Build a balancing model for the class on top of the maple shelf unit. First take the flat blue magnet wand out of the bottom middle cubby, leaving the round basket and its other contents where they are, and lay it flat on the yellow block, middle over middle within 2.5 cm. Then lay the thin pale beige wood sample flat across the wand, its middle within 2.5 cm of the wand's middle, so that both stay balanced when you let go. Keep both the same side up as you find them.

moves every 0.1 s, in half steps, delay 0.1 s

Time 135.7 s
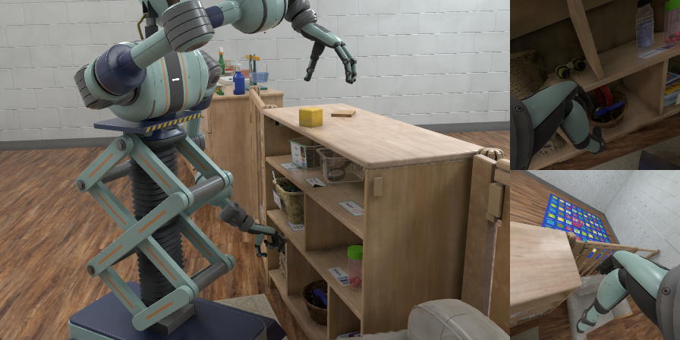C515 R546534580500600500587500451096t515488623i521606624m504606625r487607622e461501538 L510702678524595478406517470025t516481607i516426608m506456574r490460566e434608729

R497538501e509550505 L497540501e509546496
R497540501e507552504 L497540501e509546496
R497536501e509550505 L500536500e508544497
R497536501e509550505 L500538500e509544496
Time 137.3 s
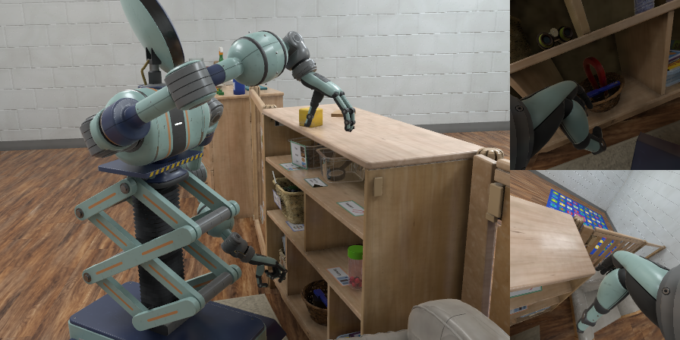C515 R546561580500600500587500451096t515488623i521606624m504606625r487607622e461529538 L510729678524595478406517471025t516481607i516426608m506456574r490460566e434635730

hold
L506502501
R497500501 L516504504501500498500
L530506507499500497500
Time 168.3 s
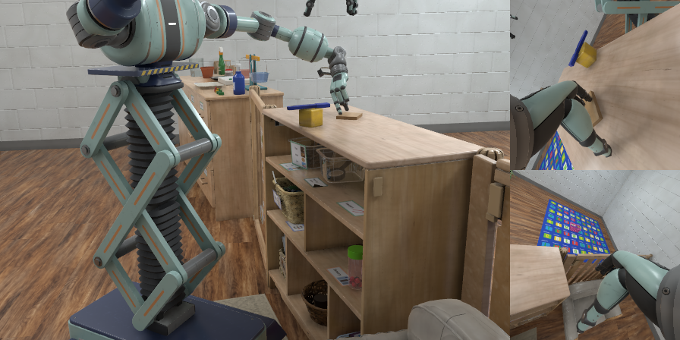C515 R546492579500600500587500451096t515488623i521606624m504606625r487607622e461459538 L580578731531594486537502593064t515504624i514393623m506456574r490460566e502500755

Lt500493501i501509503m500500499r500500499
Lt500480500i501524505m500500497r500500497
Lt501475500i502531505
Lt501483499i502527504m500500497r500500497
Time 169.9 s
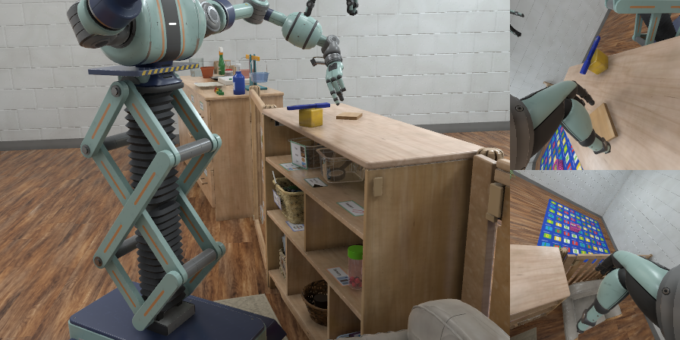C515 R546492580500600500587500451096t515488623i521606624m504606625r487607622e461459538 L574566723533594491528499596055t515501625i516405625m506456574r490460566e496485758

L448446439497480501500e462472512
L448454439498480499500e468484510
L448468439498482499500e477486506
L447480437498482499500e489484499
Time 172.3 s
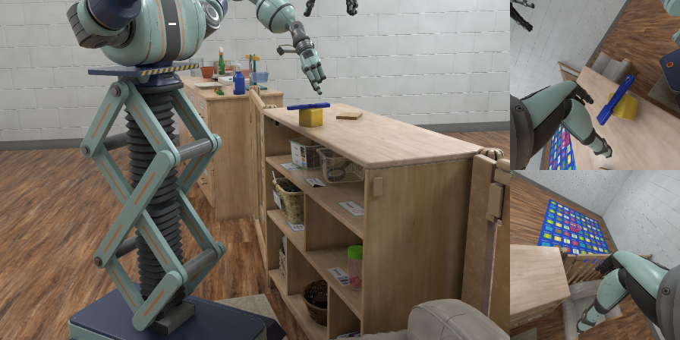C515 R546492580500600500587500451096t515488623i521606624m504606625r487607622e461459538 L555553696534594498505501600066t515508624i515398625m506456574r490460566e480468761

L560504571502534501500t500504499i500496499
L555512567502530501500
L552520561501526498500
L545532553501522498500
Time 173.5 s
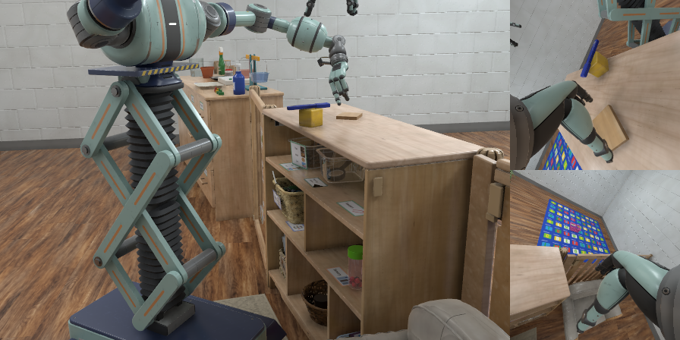C515 R546492579500600500587500451096t515488623i521606624m504606625r487607622e461459538 L577567719531594486540501591071t515512623i515395624m506456574r490460566e498493757

hold
L500506500
L504512497500502500500
L507520495
L512528495
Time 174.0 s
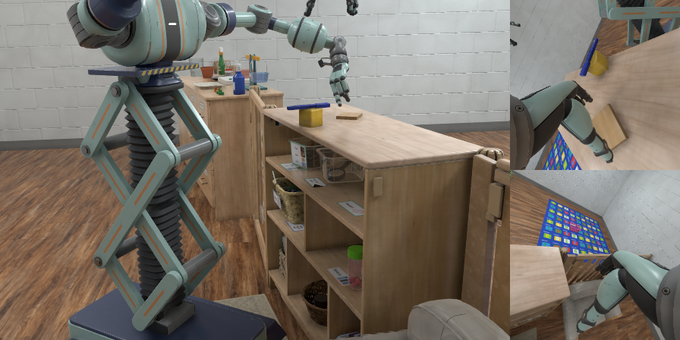C515 R546492579500600500587500451096t515488623i521606624m504606625r487607622e461459538 L579569719531594485541501591071t515512623i515395624m506456574r490460566e500496756

L513534493
L510532494
L506526497
L504520497
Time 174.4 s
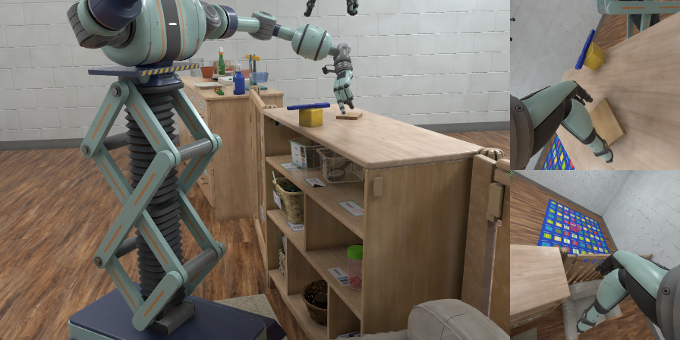C515 R546492579500600500587500451096t515488623i521606624m504606625r487607622e461459538 L582576717531594485541501591071t515512623i515395624m506456574r490460566e504502753

L501512498
L500506500
hold
hold
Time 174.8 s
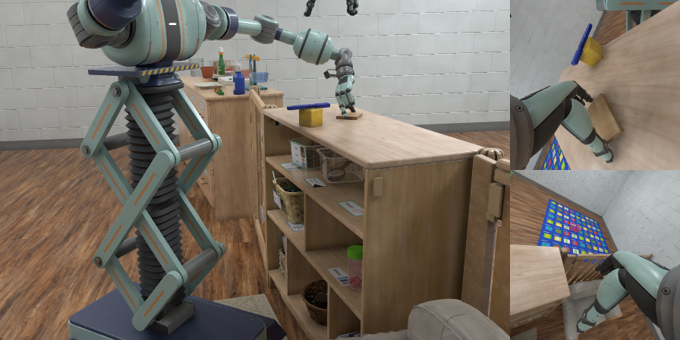C515 R546492579500600500587500451096t515488623i521606624m504606625r487607622e461459538 L583579717531594485541501591071t515512623i515395624m506456574r490460566e505503752

hold
Lt500497501i500503501
Lt500494501i500507501
Lt500491501i500508501
Lt500494500i500504500
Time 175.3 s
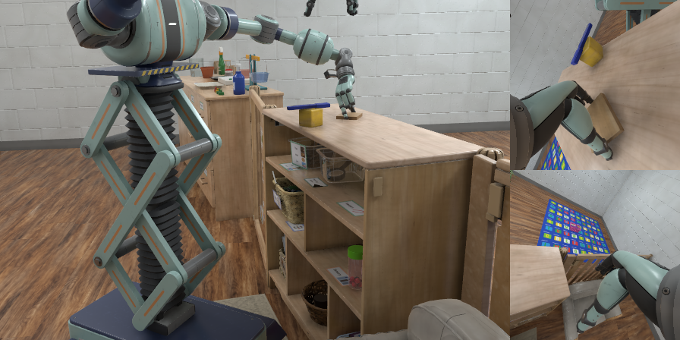C515 R546492579500600500587500451096t515488623i521606624m504606625r487607622e461459538 L583579717531594485541501591063t515507624i515401626m506456574r490460566e505503752

Lt500499500i500495499
Lt500487502i500507501m500500499r500500499
Lt501473503i501521502m500500497r500500497
Lt501464501i501533501
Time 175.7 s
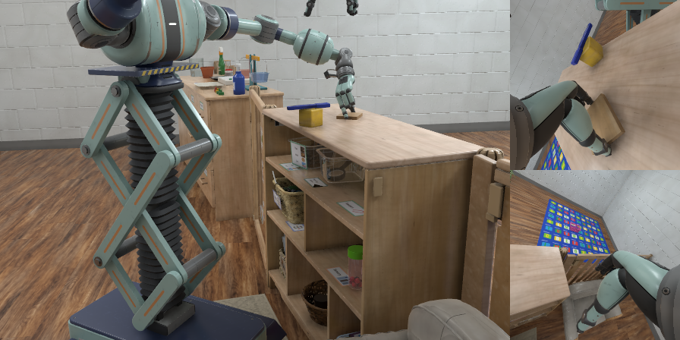C515 R546492579500600500587500451096t515488623i521606624m504606625r487607622e461459538 L583579717531594485541501591059t515504624i515404627m506456574r490460565e505503752

L495498502m500500497r500500497
L495492502t501462500i501529501m500500497r500500497
L492480498500498500500i502526500m500500497
L486464493500496500500i502525500m500500497r500500497
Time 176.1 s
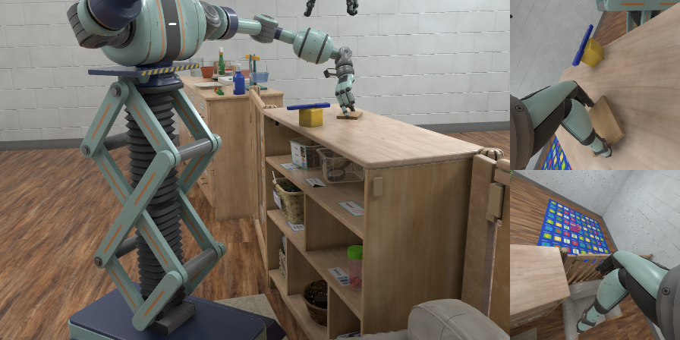C515 R546492579500600500587500451096t515488623i521606624m504606625r487607622e461459538 L583577717531594485541501591057t515505625i514410628m506456569r490460561e504503753

L472454481502492501500t502472498i503518498m500500497
L463436472501486498500t501489496i501506496m500500497r500499497
L451426464499480497500t500502499i500495498m500500497
L454442467498482499500t499534500i498461498m500500508r500500507
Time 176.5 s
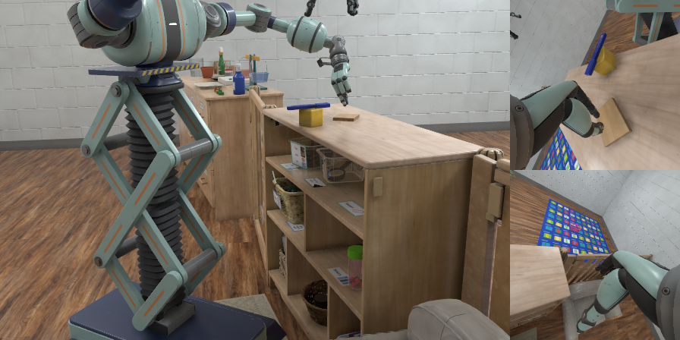C515 R546492579500600500587500451096t515488623i521606624m504606625r487607622e461459538 L577565712532594489533500595002t516466623i517441627m506456566r490459558e498493757

L475472483i498464499
Lt499524500i499479498m500500507r500501506
Lt500509499i500495498m500500503r500500503
Lt500503500m500500501r500500501
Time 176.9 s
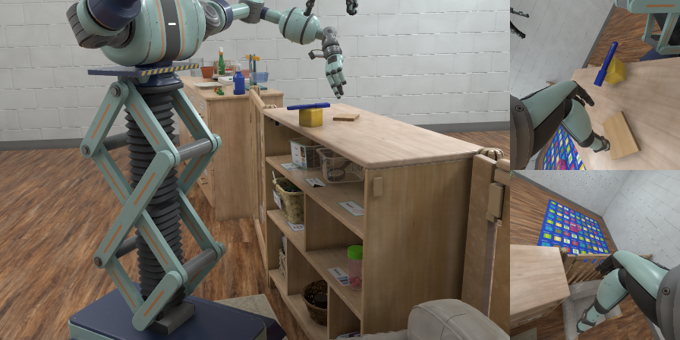C515 R546492579500600500587500451096t515488623i521606624m504606625r487607622e461459538 L573560708533594490527500596052t515498625i515407625m506457573r490460565e492485760

Lt500502500
R493498501 Lt499500500i500501500
L496500503t500503500i500497500
L498504504t500501500i500500501
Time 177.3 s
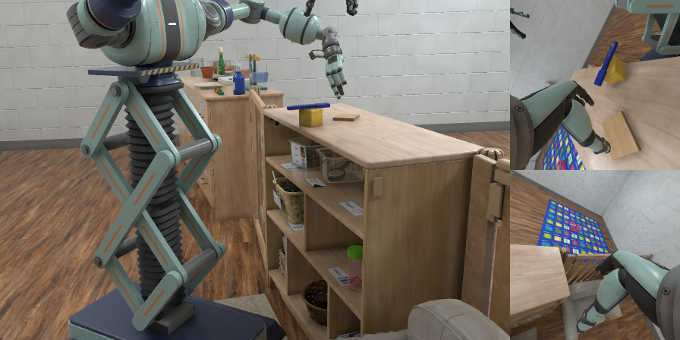C515 R546492579500600500587500451096t515488623i521606624m504606625r487607622e461459538 L573560708533594490527501596054t515501624i515406625m506457574r490460566e492485760

L500508504500504500500t500503500i500497500
L500512504500506500500t500501500i500499500
L502516505500506500500t500504500i500496500
L501518507500506500500
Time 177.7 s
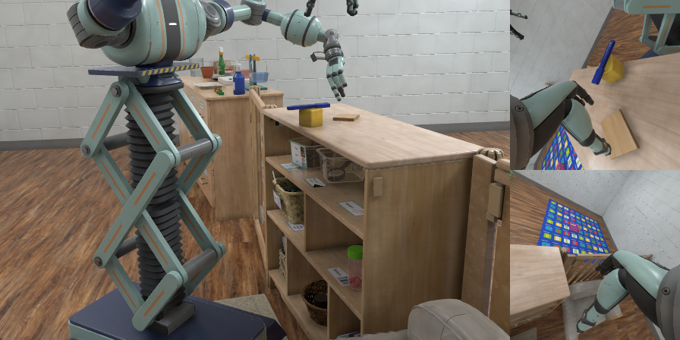C515 R546492579500600500587500451096t515488623i521606624m504606625r487607622e461459538 L574562709533594489530501595059t515504624i515403625m506457574r490460566e494486759

L503520508501508498500t500503500i500497500
L503522508501508498500
L503520508500508500500t500504499i500497499
L503520506500508500500t500505499i500495499
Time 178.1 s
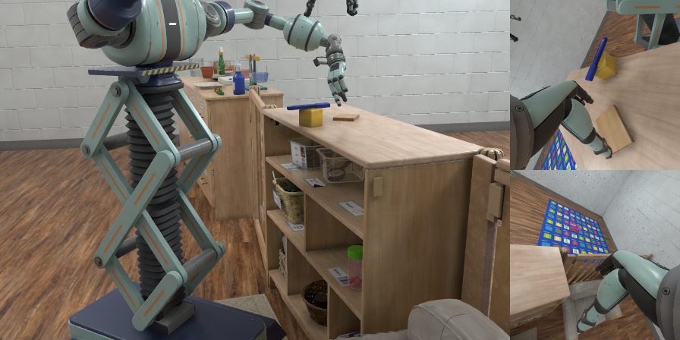C515 R546492579500600500587500451096t515488623i521606624m504606625r487607622e461459538 L575567710532594488535500594065t515507624i515399625m506457574r490460566e496490758

L503522506500508500500
L504526505500506500500
L506528501
L507530499501502498500
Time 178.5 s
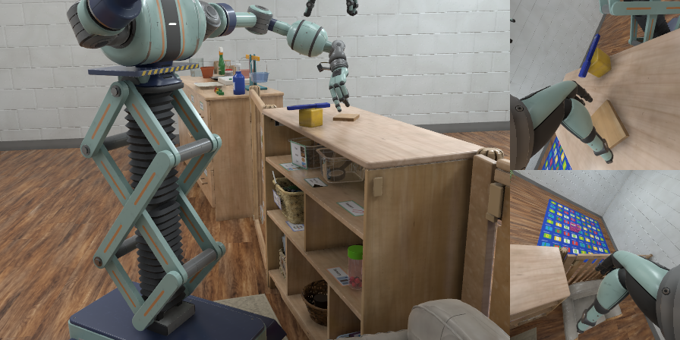C515 R546492579500600500587500451096t515488623i521606624m504606625r487607622e461459538 L577572711531594486540500592072t515512623i515395623m506457574r490460566e499494757

L505528498
L504522497
L503514499500500500500
L500508500
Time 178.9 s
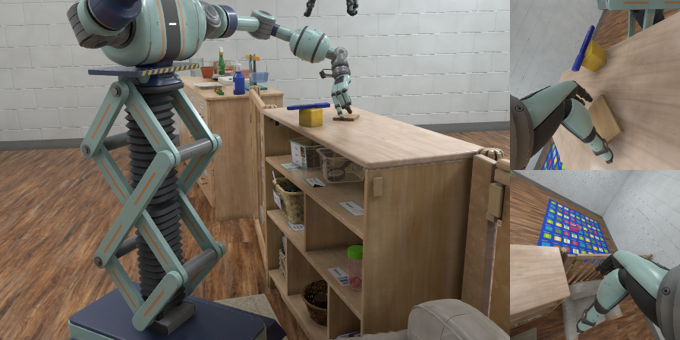C515 R546492579500600500587500451096t515488623i521606624m504606625r487607622e461459538 L579578710532594486540500591072t515512623i515394623m506457574r490460566e502499755

hold
hold
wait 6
Lt500495501i500510502
Lt500492501i500512502
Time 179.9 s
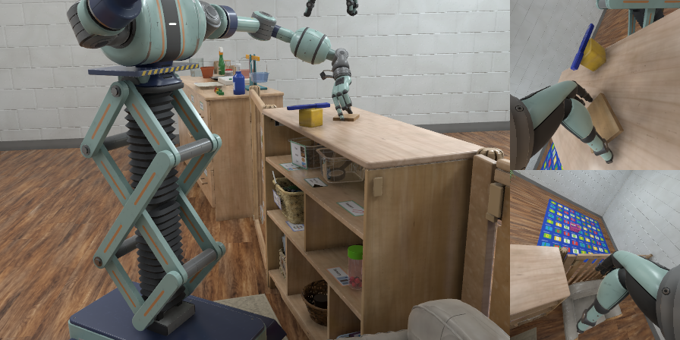C515 R546492579500600500587500451096t515488623i521606624m504606625r487607622e461459538 L579579710531594486540500592070t515511623i515397624m506457574r490460566e503500754

hold
hold
Lt500496502i500506501
Lt501484503i501520501m500500497r500500498
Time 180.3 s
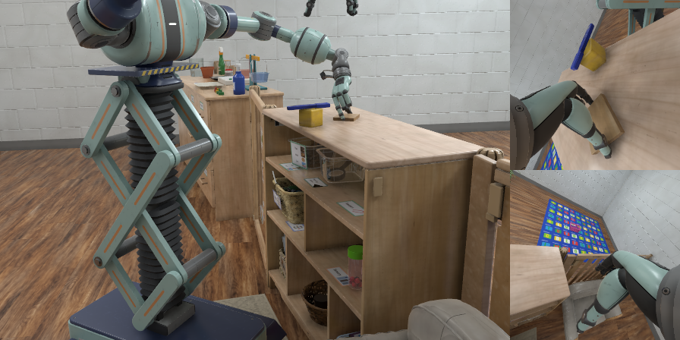C515 R546492579500600500587500451096t515488623i521606624m504606625r487607622e461459538 L579579710531594486540500592060t515505625i515405625m506457574r490460566e503500754

Lt501471502i502533499r500500497
Lt501467502i502533498m500500497
Li502531498m500500497r500500497
L496494503t501469501i502530498m500500497r500500497
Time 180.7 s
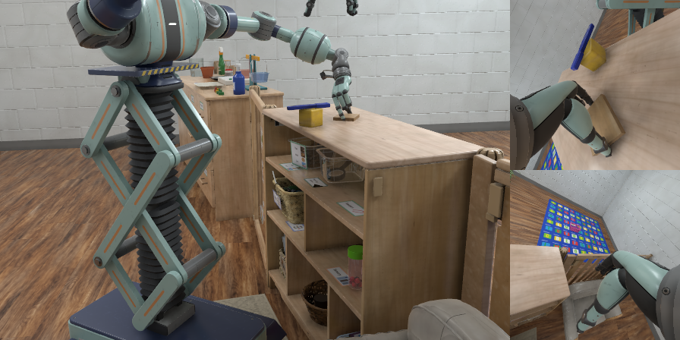C515 R546492579500600500587500451096t515488623i521606624m504606625r487607622e461459538 L579579710531594486540500592058t515505625i515408626m506457571r490460563e503500754

L496482500t501471502i502529499m500500497
L492468498500498500500t500471502m500500497r500500497
L483452494500494500500t500472502i502528499m500500497
L476434485498490499500m500500497r500499497
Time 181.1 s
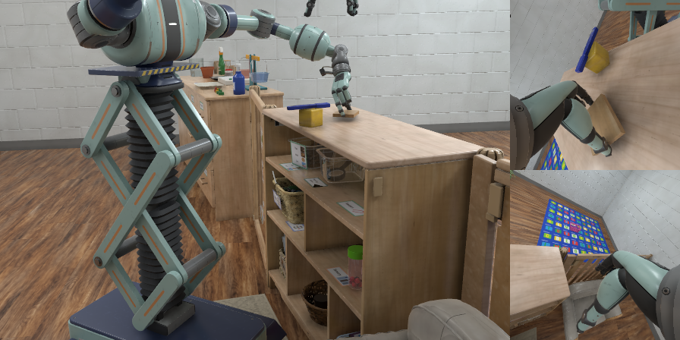C515 R546492579500600500587500451096t515488623i521606624m504606625r487607622e461459538 L578573709531594487538500592058t515505625i516408626m506456567r490460559e500496756

L466424478498486499500
L457422473500484500500m500499498r500499498
L449432467500480500500
L443452462498476499500
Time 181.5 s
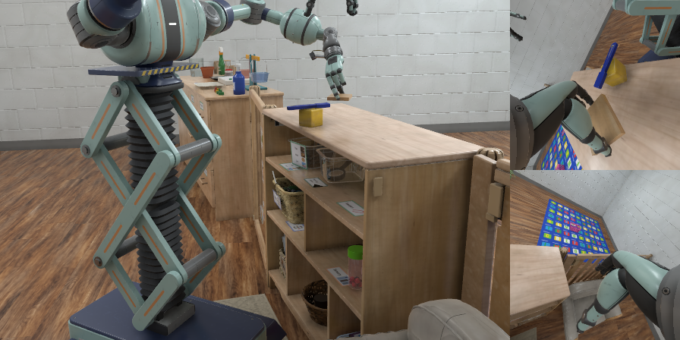C515 R546492579500600500587500451096t515488623i521606624m504606625r487607622e461459538 L571558705533594491528500596058t514505625i516408626m506456564r490458557e493485759

L435472455498472499500m500499499r500499499
L429486450498470499500
L427496449500468500500
L428498452500468500500
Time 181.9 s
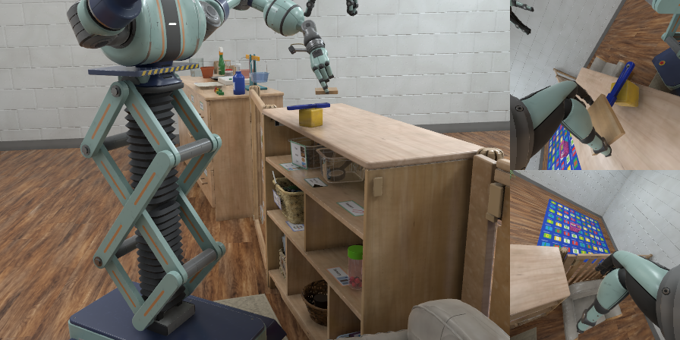C515 R546492579500600500587500451096t515488623i521606624m504606625r487607622e461459538 L555553693535594500502499600059t514505625i516408626m506455563r490457556e481469761

L434498457498472499500
L449498467498478499500t502473502i501528499
L458498472497482501500
L467498476497488501500
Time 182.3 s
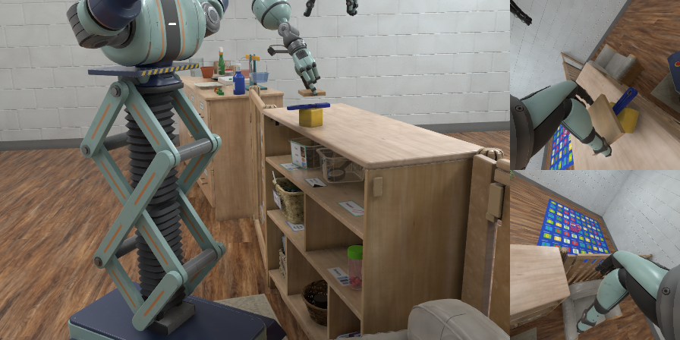C515 R546492579500600500587500451096t515488623i521606624m504606625r487607622e461459538 L543553684534594506483500599059t515505625i516408626m506455563r490457556e484449750

L475498483498490499500
L484498492
L491498500500498500500
hold
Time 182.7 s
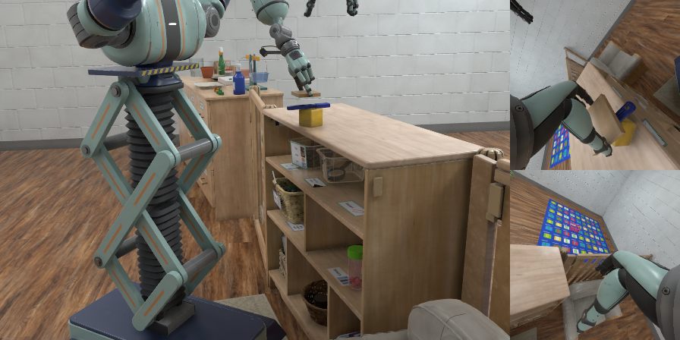C515 R546492579500600500587500451096t515488623i521606624m504606625r487607622e461459538 L540553681534594507479500598059t515505625i516408626m506455563r490457556e489440740

hold
hold
hold
hold
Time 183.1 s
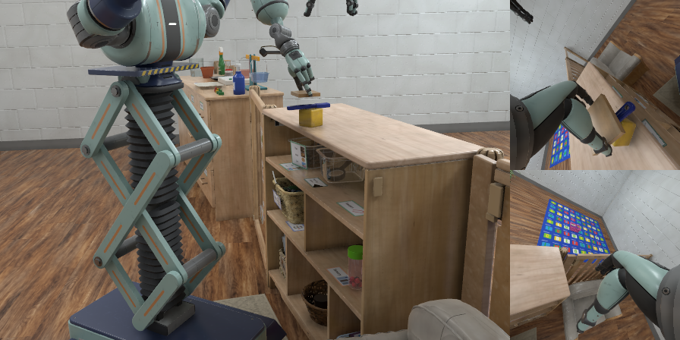C515 R546492579500600500587500451096t515488623i521606624m504606625r487607622e461459538 L540553681534594507479500598059t515505625i516408626m506455563r490457556e489440740

L499498506
hold
hold
hold
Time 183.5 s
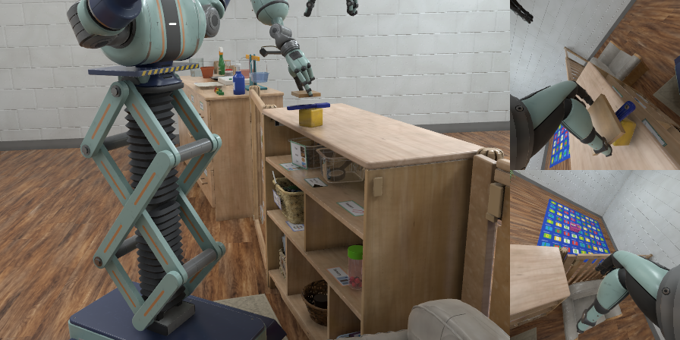C515 R546492579500600500587500451096t515488623i521606624m504606625r487607622e461459538 L540553682534594507479500598059t515505625i516408626m506455563r490457556e488441740

hold
L500500504
L502506505
L506512505
L509518505
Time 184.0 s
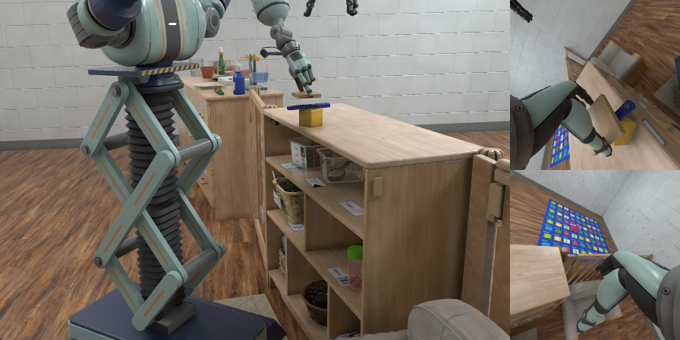C515 R546492579500600500587500451096t515488623i521606624m504606625r487607622e461459538 L541555682534594507479500598059t515505625i516408626m506455563r490457556e489441740

L508520502500502500500
L505520503
L503516504
L500512504
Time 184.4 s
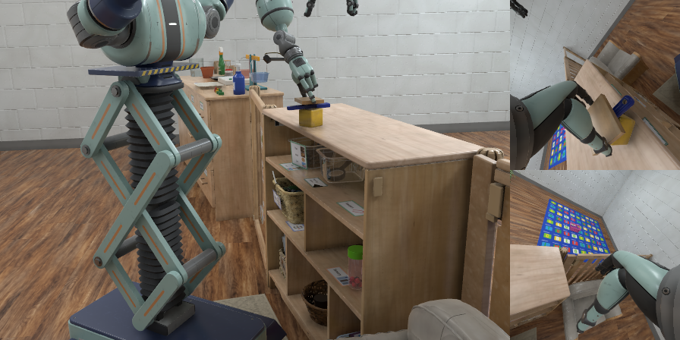C515 R546492579500600500587500451096t515488623i521606624m504606625r487607622e461459538 L543560682534594507479500598059t515505625i516408626m506455563r490457556e495444740

L498506504
L496504503
hold
hold
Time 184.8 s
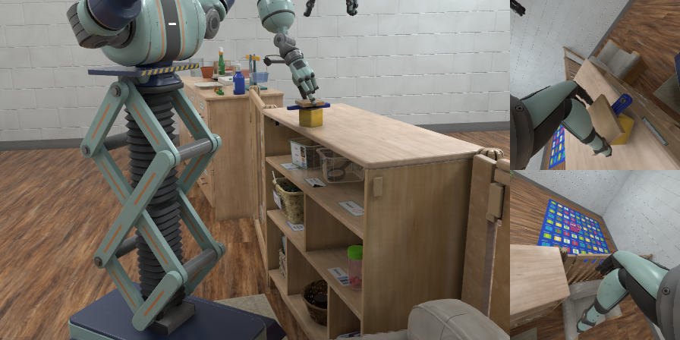C515 R546492579500600500587500451096t515488623i521606624m504606625r487607622e461459538 L543561681534594507479500598059t515505625i515408626m506455563r490457556e497445738

hold
L497498505
Lt501480502i501521500
Lt500493501i500507500
Lt500501500i500499500
hold
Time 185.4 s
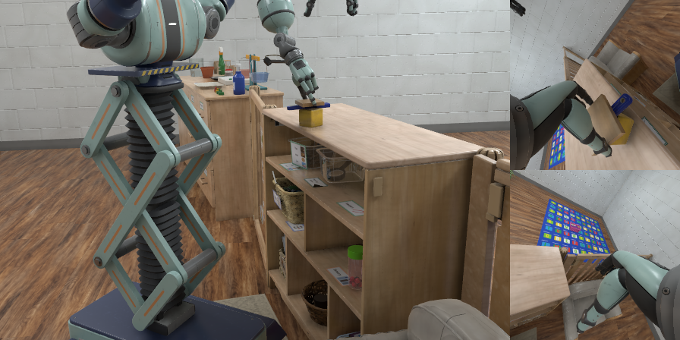C515 R546492579500600500587500451096t515488623i521606624m504606625r487607622e461459538 L543561682534594507479500598062t515507624i515406625m506455563r490457556e497445739

hold
Lt501500500i500500501
Lt500502499i500498500
Lt500504499i500492499m500501503r500501503
Lt500505499i500491498m500501506r500501505
Lt500503499r500501505
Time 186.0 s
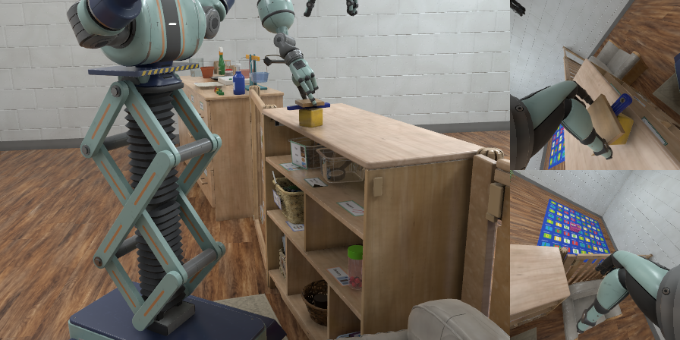C515 R546492579500600500587500451096t515488623i521606624m504606625r487607622e461459538 L543561682534594507479500598065t515509624i515402626m506455564r490458556e497445739

Lm500500506r500501506
Lm500501505r500501505
L498496504t500499501m500501504r500501504
L498492504m500500503
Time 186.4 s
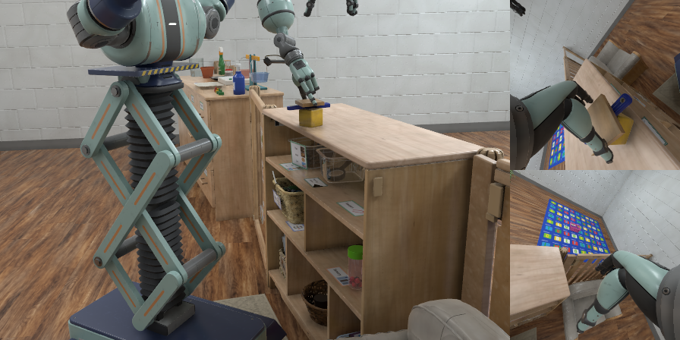C515 R546492579500600500587500451096t515488623i521606624m504606625r487607622e461459538 L543561682534594507479500598070t515512623i515398625m506456572r490460564e497445739

L498488504
L495480504
L497472505t500499500i500499499
L496464512t500501500i500498499
